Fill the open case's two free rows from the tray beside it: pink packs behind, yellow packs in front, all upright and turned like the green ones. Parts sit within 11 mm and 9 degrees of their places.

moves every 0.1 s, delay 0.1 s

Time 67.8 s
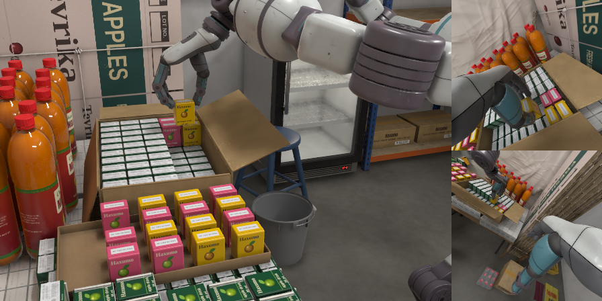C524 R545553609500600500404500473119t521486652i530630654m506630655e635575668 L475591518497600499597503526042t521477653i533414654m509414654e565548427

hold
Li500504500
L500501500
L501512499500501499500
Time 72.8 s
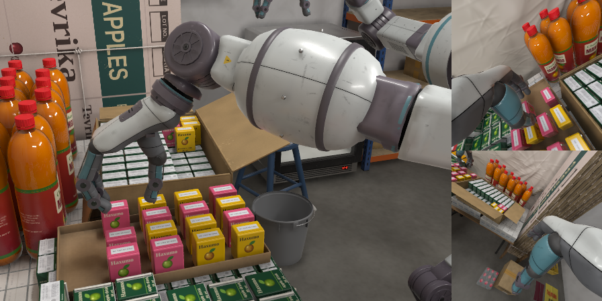C524 R545553609500600500404500473119t521486652i530630654m506630655e635575668 L461598411498600500596502529052t521478653i534406655m509406655e591558369

L499507489
hold
hold
hold
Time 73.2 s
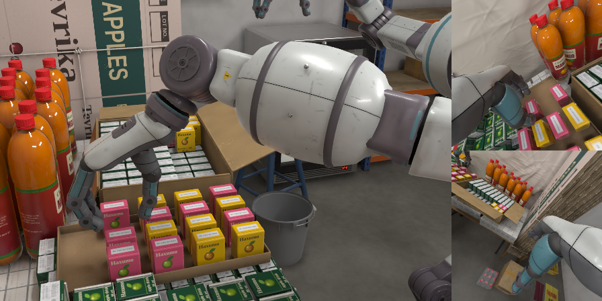C524 R545553609500600500404500473119t521486652i530630654m506630655e635575668 L461601407497600500595503530052t521478653i534406655m509406655e592560368

hold
hold
L496508499
L493515498
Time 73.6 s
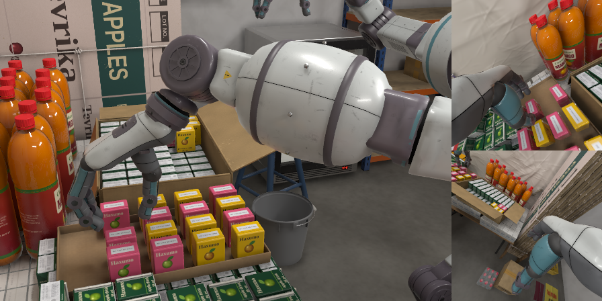C524 R545553609500600500404500473119t521486652i530630654m506630655e635575668 L460601407497600500595503530052t521478653i534406655m509406655e592560368

L494518498
L497513498
L497510499
L496507499
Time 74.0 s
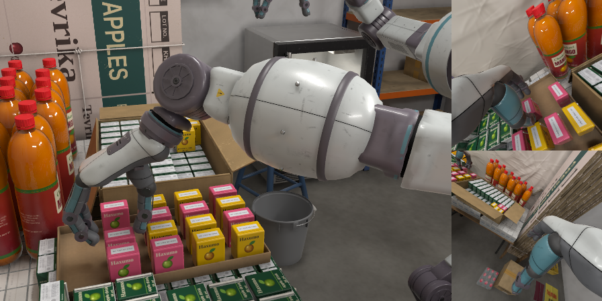C524 R545553609500600500404500473119t521486652i530630654m506630655e635575668 L459607406497600500595503530052t521478653i534406655m509406655e591563369

L496504499
hold
Lt500499500
hold
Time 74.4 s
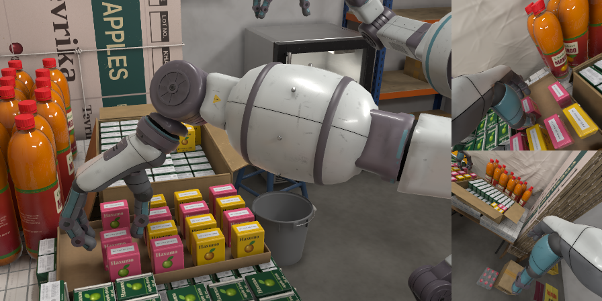C524 R545553609500600500404500473119t521486652i530630654m506630655e635575668 L457609406497600500595503530052t521478653i534406655m509406655e590564369

Lt500499500i500503500m500502500
Lt500501500i500506500m500505500
Lt500501500i500506500m500505500
Li500506500m500505500
Li500506500m500505500
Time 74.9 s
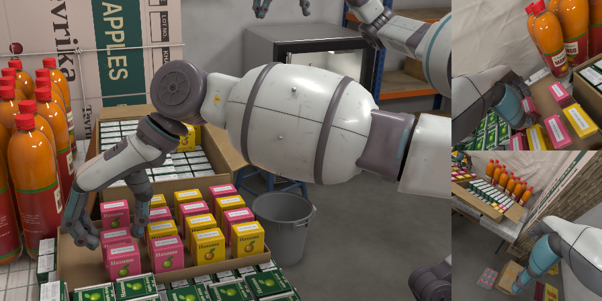C524 R545553609500600500404500473119t521486652i530630654m506630655e635575668 L457609406497600500595503530047t521479653i534412655m509411655e590564369

Li500501500m500505500
Lt500499500m500506500
Lt500497500i500503500m500501500
Lt500493499i500505499m500501499
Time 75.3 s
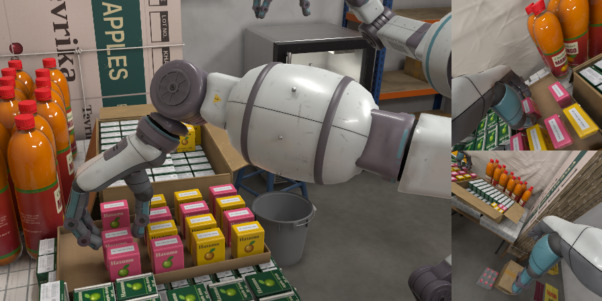C524 R545553609500600500404500473119t521486652i530630654m506630655e635575668 L457609406497600499595503530045t521480653i534414655m509416655e590564369

Lt501490499i499506499m500503498
Lt501489498i499506498m499504498
Lt501489499
Lt501489499i499507499m500505499
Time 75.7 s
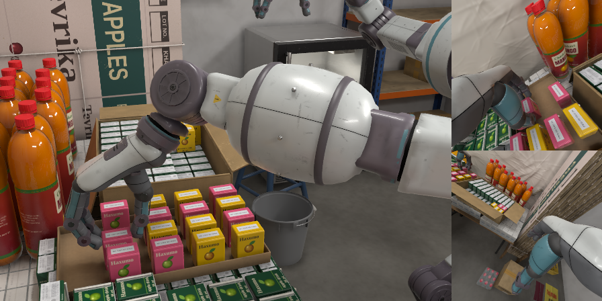C524 R545553609500600500404500473119t521486652i530630654m506630655e635575668 L457609406497600500595503530042t521478653i534416655m509416654e590564369

Lm500505499
hold
L500498500
L500490500
L500480500e499486502
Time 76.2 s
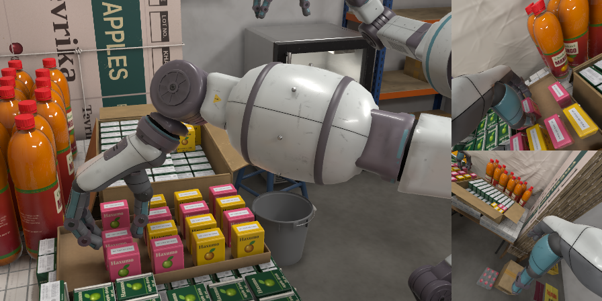C524 R545553609500600500404500473119t521486652i530630654m506630655e635575668 L457608406497600500595503530042t521478653i533416655m509416655e590564369

L500469500
L502462502
L506462512499500501500
L511469523499500502500
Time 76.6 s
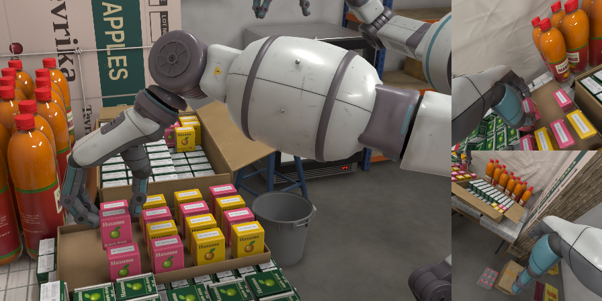C524 R545553609500600500404500473119t521486652i530630654m506630655e635575668 L458596406497600500595503530042t521478653i533416655m509416655e590558370

L516482536499501503500e504488498
L519494545499501504500
L517499549499501503500
L513500551499501503500
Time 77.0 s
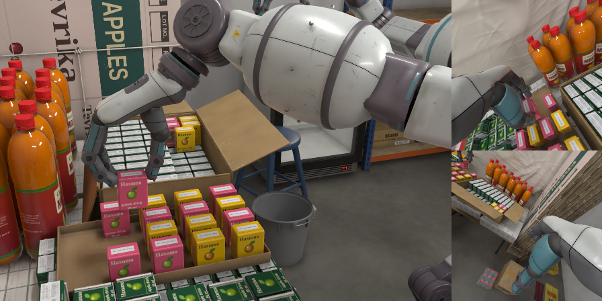C524 R545553609500600500404500473119t521486652i530630654m506630655e635576668 L465588423491600498595509529042t521478653i533416655m509416655e590553371

L509501552499501503500e487496516
L506501553499500503500e486494520
L503500553499500503500e483495524
L501499553499501503500e482494527
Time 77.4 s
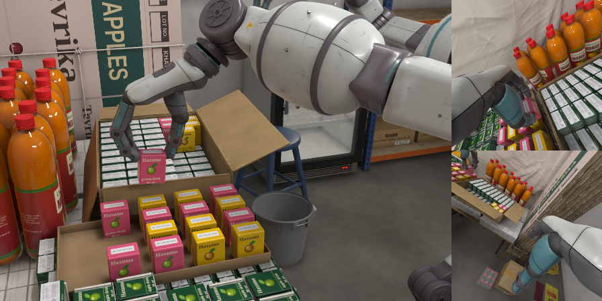C524 R545553609500600500404500473119t521486652i530630654m506630655e635575668 L468588446486599496595514529042t521478653i533416655m509416655e584551379

L501502552499501503500e482497528
L499499552499501503500e483497529
L499500552499501503500e482497532
L499500553499501504500e482496534
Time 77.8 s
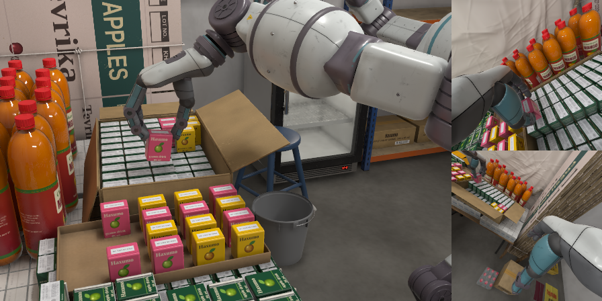C524 R545553609500600500404500473119t521486652i530630654m506630655e635575668 L468588468482598495594519527042t521478653i533416655m509416655e577550392

L499500553499501504500e483498535
L500500552499501504500e483499537
L499500552499501504500e485498538
L499500552499501504500e486498540
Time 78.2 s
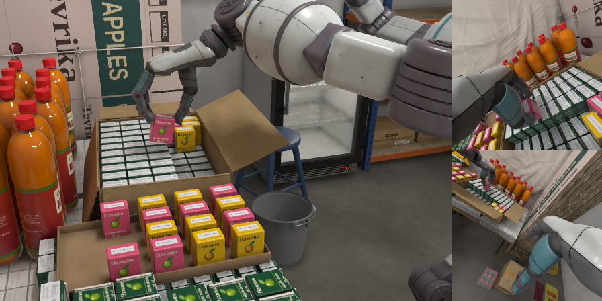C524 R545553609500600500404500473119t521486652i530630654m506630655e635575668 L467588488477597494594524526042t521478653i533416655m509416655e571549404

L500500550499501503500e488499539
L500502545499500503500e490500537
L499503535500500503500e493500529
L499505524500501502500
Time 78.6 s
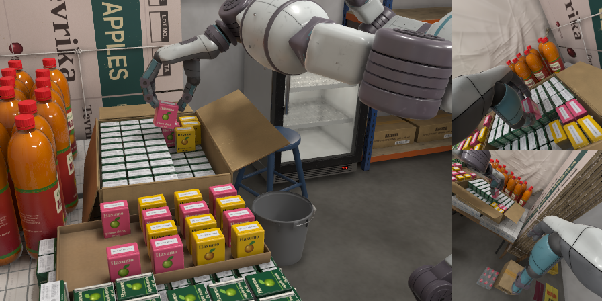C524 R545553609500600500404500473119t521486652i530630654m506630655e635575668 L467588510472596493593529525042t521478653i533416655m509416655e566549421

L500503511
L501500503500500501500
hold
L500499500
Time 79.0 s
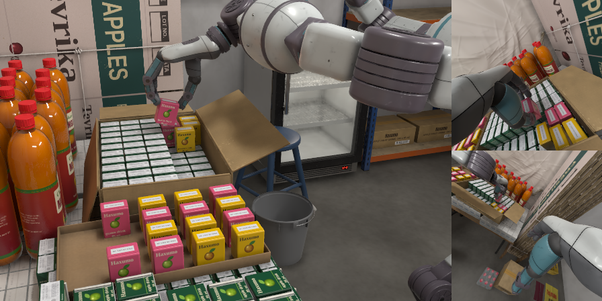C524 R545553609500600500404500473119t521486652i530630654m506630655e635575668 L467590516470595492592531524042t521478653i533416655m509416655e565549426

hold
hold
L499509500501501499500
L499516499502501499500
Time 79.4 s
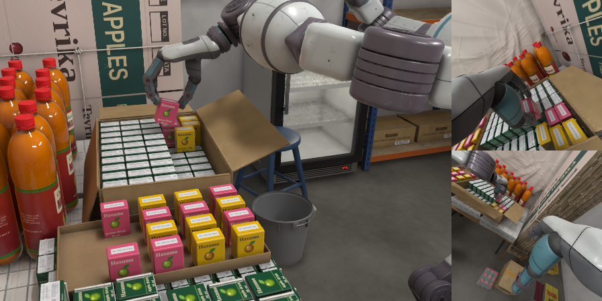C524 R545553609500600500404500473119t521486652i530630654m506630655e635575668 L467590517470595493592531524042t521478653i533416655m509416655e565550426

L502514500
L507506502
L513501504501500497500
L513500504502500494500e501498498
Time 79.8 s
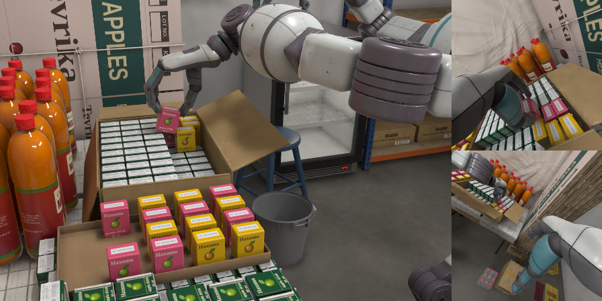C524 R544553609500600500404500473119t521486652i530630654m506630655e635575668 L468595517471596495593529524042t521478653i533416655m509416655e565553424

L502501501503500489500e499497506
L491503497504500485500
L488511497504500485500
L490518498503500488500
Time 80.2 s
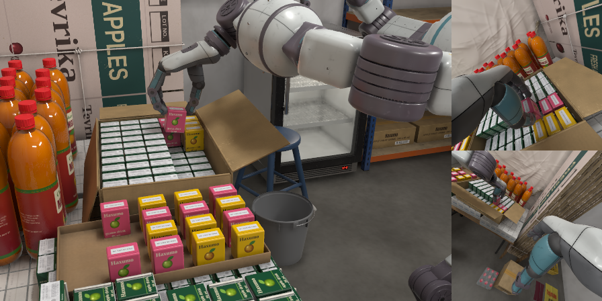C524 R545553609500600500404500473119t521486652i530630654m506630655e636575668 L470595517486599499596514525042t521478653i533416655m509416655e564553427

L494519501502500493500
L496516503501500497500
L498509502
L500503501
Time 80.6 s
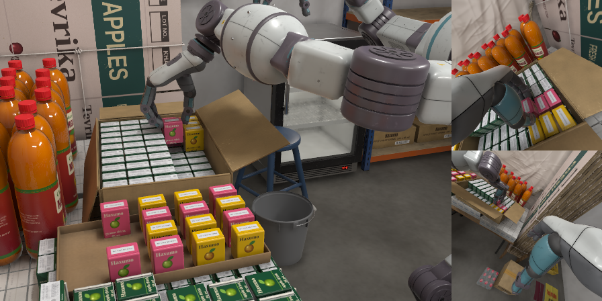C524 R545553609500600500404500473119t521486652i530630654m506630655e636575668 L467604518499600502597501525042t521478653i533416655m509416655e563559431

hold
hold
Lt500492499i500505499m500503499
Lt500497500i500502500m500501500
Lt500501500i500499500m500499500
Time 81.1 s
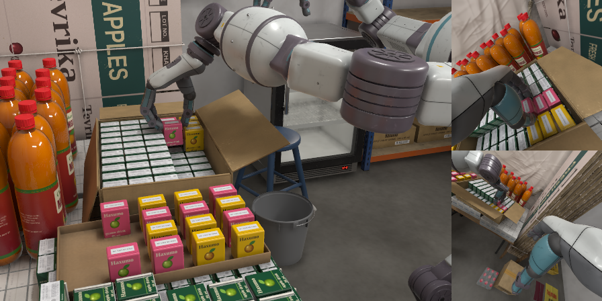C524 R545553609500600500404500473119t521486652i530630654m506630655e636575668 L467604518498600502597501525043t521479653i534416656m509416655e563559431

hold
Li500499500m500499500
Lt500501500i500499500m500499500
Lt500503500i500497500m500497500
Lt500504500i500493500m500492500
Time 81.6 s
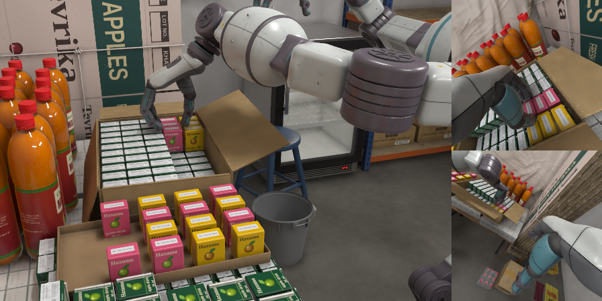C524 R545553609500600500404500473119t521486652i530630654m506630655e636575668 L467604518498600502597501525045t521480653i534415655m509414655e563559431

Lt501501500i500492499
Lt501498500
Lt501497500
Lt500496500
